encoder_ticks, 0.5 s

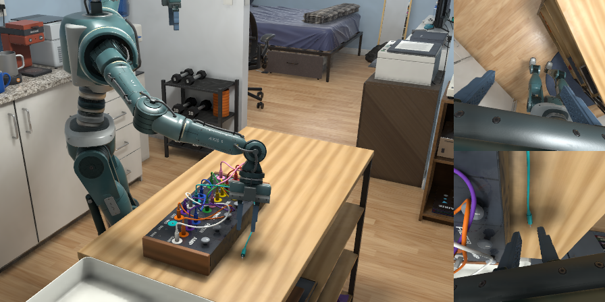R joints 36 67 -44 54 57 -79 -86, 366 -690 877, -19 -32 -93, 94 -33 -8, 28. L joints -21 125 52 116 -49 96 -129, 331 252 1266, 0 0 -100, 0 -100 0, 110. Torso joints 481. Base. Camera 17 -1799 1621, 23 88 -41, 97 -25 1
2454,2810,1545,2661,2693,1144,1069,28,1810,3475,2636,3372,1489,3135,577,110,481,0,0,2048

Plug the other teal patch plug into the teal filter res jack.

2520,2675,1525,2396,2641,1219,971,28,1809,3475,2636,3371,1489,3135,577,110,481,0,0,2048
